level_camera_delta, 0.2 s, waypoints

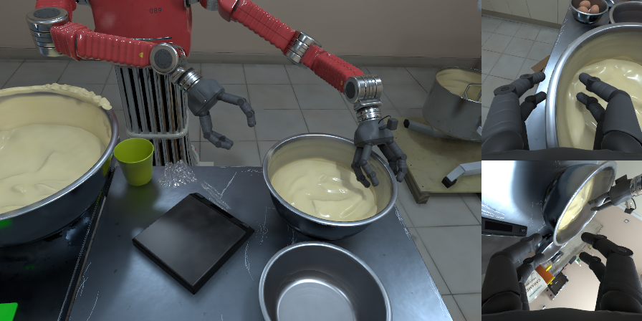R 19 509 681, 72 55 -43, 68 -68 26, 61, tips 19 -38 146, 18 38 146, -18 38 147, -18 -38 147. L 383 604 636, 20 65 -73, -96 -2 -27, 52, tips 18 34 147, 18 -34 147, -18 -34 147, -18 34 147. Camera 713, 3 66 75, 100 -5 0

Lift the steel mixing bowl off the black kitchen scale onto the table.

R500500500500500500501t500500500i500500500m500501500r500500500 L502491503500500500501t500500500i500499500m500500500r500500499
